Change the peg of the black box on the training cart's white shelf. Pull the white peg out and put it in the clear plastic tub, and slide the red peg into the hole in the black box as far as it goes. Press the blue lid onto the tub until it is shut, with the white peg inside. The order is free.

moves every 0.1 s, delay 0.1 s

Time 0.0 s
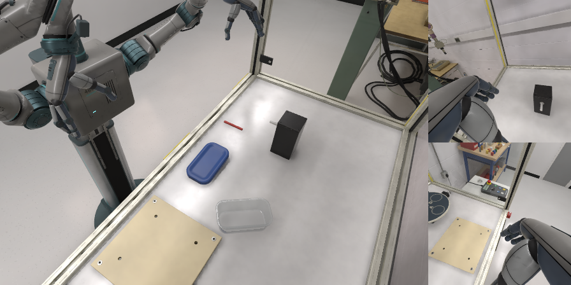C549 R437603359547588502442533425093t515490622i521603619m504605623r487605619l472601598e353590366 L530605460508593464401502483093t515510622i521397619m504395623r487394619l472398598e480621534

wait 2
Li501500500r500508502l500502501
Li502500500m501500500r500536501l501519507
Lm502500500r501558485l504543503
Li502500500r503562465l508561482
Lr504540461l509550468
Lr503517471l507528470
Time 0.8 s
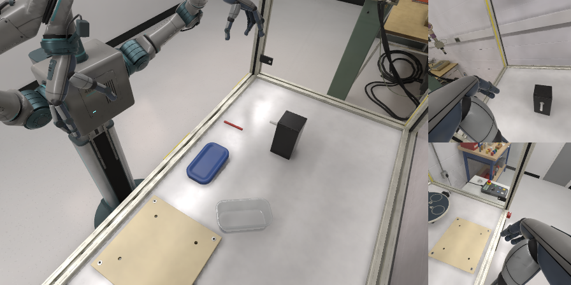C549 R437603359547588502442533425093t515490622i521603619m504605623r487605619l472601598e353590366 L530605460508593464401502483093t515510622i524397619m506395623r490459600l477451596e480621534

Ll503507486
Lt500499500i500501500m500501500r500502494l502502494
L500501499500501499500t500488500i500510503m500512500r500501497l501500497
L501503498501503498500
L502507497502508496500t500489500m500512500
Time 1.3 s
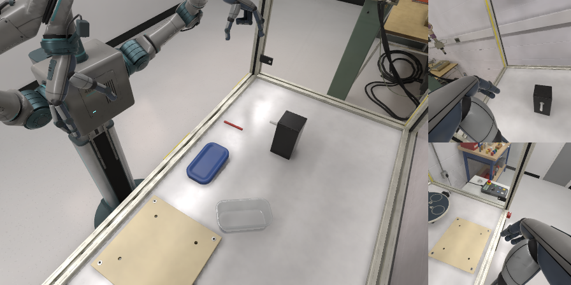C549 R437603359547588502442533425093t515490622i521603619m504605623r487605619l472601598e353590366 L530606460508593464401503484088t515504622i524402621m506401623r491469579l481468572e480621534

L504511494504514493500t500488500i500510502m500511500
L506516491505519490500t500489500i500512501m500512500
L506519489506522488500t500490500i500512501m500512500
L506521489506524487500t500493500i500511500m500512500l501500500
L506522489506525487500t500495500i500510500m500512500
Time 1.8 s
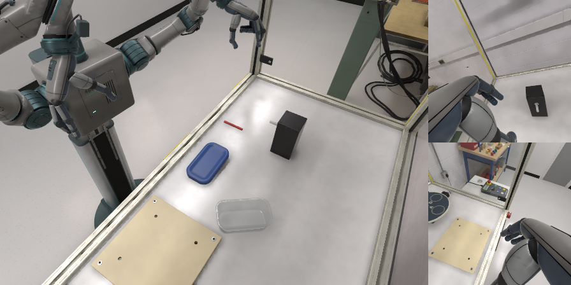C549 R437603359547588502442533425093t515490622i521603619m504605623r487605619l472601598e353590366 L533613456514594470403519517054t515488622i524418623m506419623r491469578l481467571e480631539

L507522489506525487500t500495500i500509500m500506500
L507522489506525486500t500494500i500507500m500506500
L506522488506525486500t500493500i500505500
L506522489506525487500t500492500
L507523489507526487500t501490498i499507499m500507498r500501498l501500498
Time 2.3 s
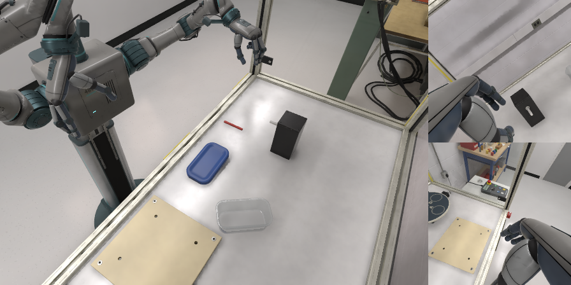C549 R437603359547588502442533425093t515490622i521603619m504605623r487605619l472601598e353590366 L537625449525593473430536561034t515479622i524430623m506430623r491469578l481468571e478639543

L507523489507526487500t500497500i499500500m501500500r500500499l501500500
L507522489506525486500i500499500
L507522489506525486500
L507522489506524486500
L507523489507523485500
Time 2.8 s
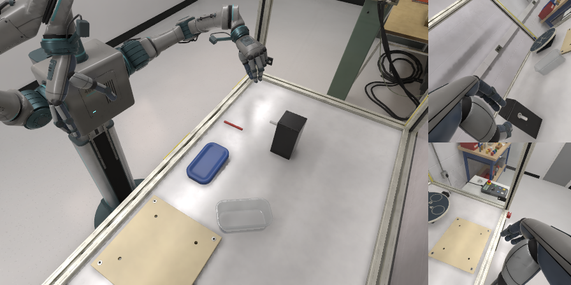C549 R437603359547588502442533425093t515490622i521603619m504605623r487605619l472601598e353590366 L541637443535589470477539589029t515475622i524431623m507431623r491469578l482468571e478642543

L507524489507521482500
L506525489506519479500
L506525489505517478500
L507525488505515477500
L507526488505515476500
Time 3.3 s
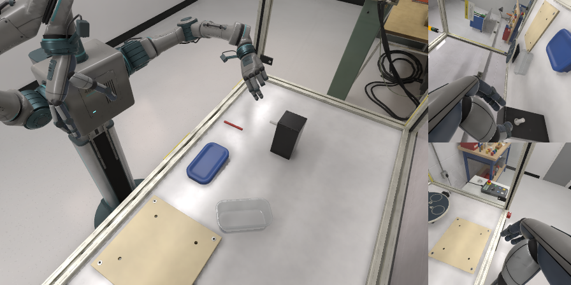C549 R437603359547588502442533425093t515490622i521603619m504605623r487605619l472601598e353590366 L545650436554576464523527593029t515475622i524431623m507431623r491469578l482468571e479642542

L507526489505515476500
L506524490505514478500
L505521491504512481500
L504516493503509485500
L503509496502505491500
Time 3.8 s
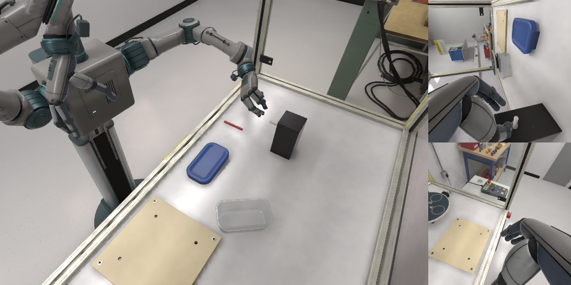C549 R437603359547588502442533425093t515490622i521603619m504605623r487605619l472601598e353590366 L549662430571554454552504585029t515475622i524431623m507431623r491469578l482468571e480643541

L502504499501502496500
hold
L500500500
hold
Lt500498500i500502500m500502500
L502501499t500495498i500503499m499503499
L505502497t501485496i499508499m499507498r500501497l501500498
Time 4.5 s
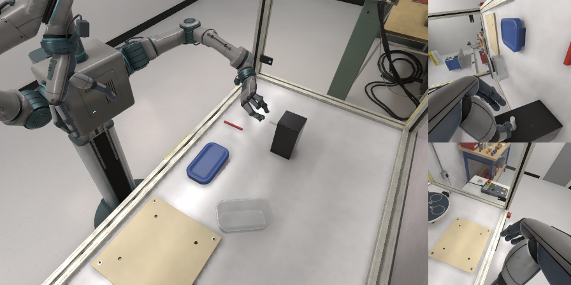C549 R437603359547588502442533425093t515490622i521603619m504605623r487605619l472601598e353590366 L550664429572550452555500583028t515474622i524431623m507432623r491469578l482468571e481643540

L509504494t500493498i499504499m500503499r500500499l501500500
L513507491t501488496i499507499m500506498r500501496l501500497
L515508490500499499500t499505502i500497501m500498501r500500501l500500501
L514508491t499507502i501497501
L511506493t499509503
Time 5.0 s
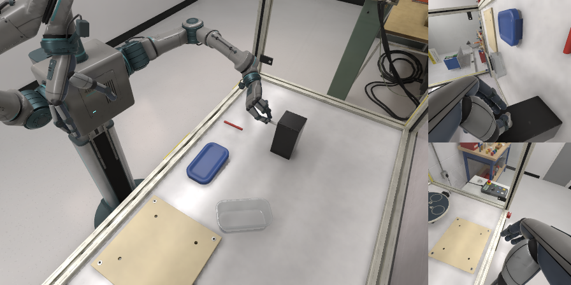C549 R437603359547588502442533425093t515490622i521603619m504605623r487605619l472601598e353590366 L556667425573550453554499584012t516464620i523437623m506437622r492469576l481468569e485640535

L507504496
L503502498
hold
hold
L500500500t500499500i500501500
Lt500495500i500505499m500504500
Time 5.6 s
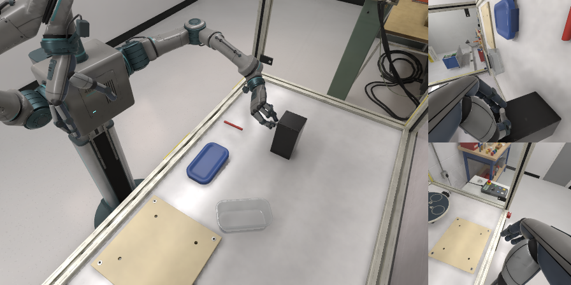C549 R437603359547588502442533425093t515490622i521603619m504605623r487605619l472601598e353590366 L559668424573549453554499584021t515471622i524435623m506434623r491469578l481468570e486640533

hold
Lt500495500i500504499m500504500
Lt500496500i500502500m500504500
Lt500497500m500504500
Lt500497500m500504500
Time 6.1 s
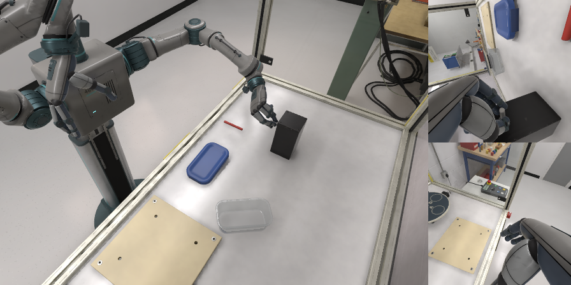C549 R437603359547588502442533425093t515490622i521603619m504605623r487605619l472601598e353590366 L559668424573549453554499584009t515464622i524440622m506440623r491469578l481468570e486640533

Lt500496500i500502500m500504500
Lt500496500i500503499m500504500
Lt500501500i500504499m501500500
Lm500499500
Lt500497499i500495501m500502499
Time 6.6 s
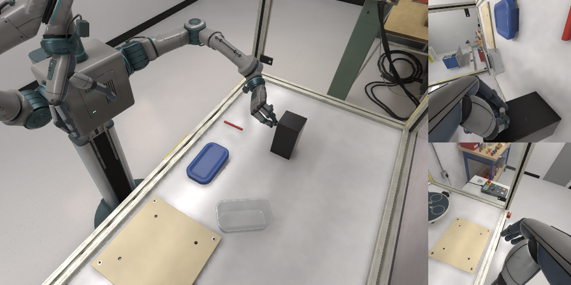C549 R437603359547588502442533425093t515490622i521603619m504605623r487605619l472601598e353590366 L559668424573549453554499584006t515464622i524443622m507442623r491469578l481468570e486640533

Lt501490497i499496501m499505498r500500498l501500498
Lt500492498m500504499r500501496l502501496
Lt500495499r500501496
Lt499497499r500501496l501501496
Lm500505498r500501496
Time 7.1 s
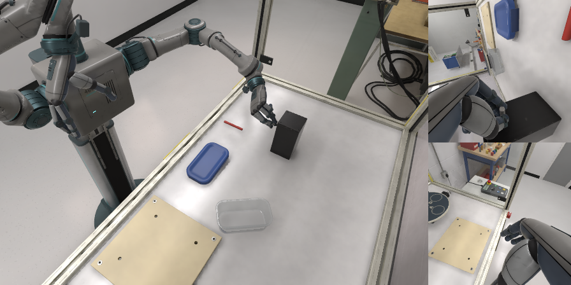C549 R437603359547588502442533425093t515490622i521603619m504605623r487605619l472601598e353590366 L559668424573549453554499584006t515461622i523439623m507442623r492470574l483469565e486640533

hold
hold
L499500501
L497500502t500496498r500500498
L493500504
L490500507
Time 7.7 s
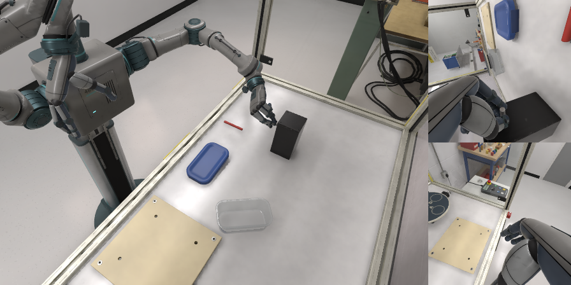C549 R437603359547588502442533425093t515490622i521603619m504605623r487605619l472601598e353590366 L558668424573549453554499584006t515462622i523439623m507443623r492471572l482469564e485640534

L486500509
L484500511
L483500511
L482499510
L481499508500500501500
